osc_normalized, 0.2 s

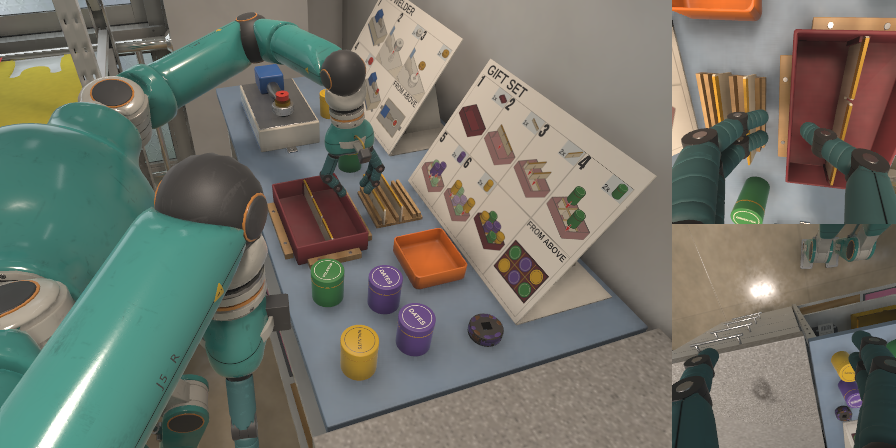R 292 -294 1071, 0 0 -100, 0 100 0, 126, tips 0 -75 146, 12 74 147, -12 74 147. L 483 200 944, 10 2 -99, -98 -16 -10, 31, tips 0 25 145, 12 -23 146, -12 -23 146. Base. Camera 338 -568 1517, 11 75 -65, 99 -14 0

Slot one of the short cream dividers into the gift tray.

[0.000, 0.000, 0.000, 0.000, 0.000, 0.000, -1.00, 0.000, 0.000, 0.000, 0.000, 0.000, 0.000, 0.000, 0.000, 0.000, 0.175, -0.011, -0.011, 0.002, -0.012, -0.009, 0.51, 0.000, 0.000, 0.000, 0.000, 0.000, 0.000, 0.000, 0.000, 0.000, 0.000, 0.000, 0.000]
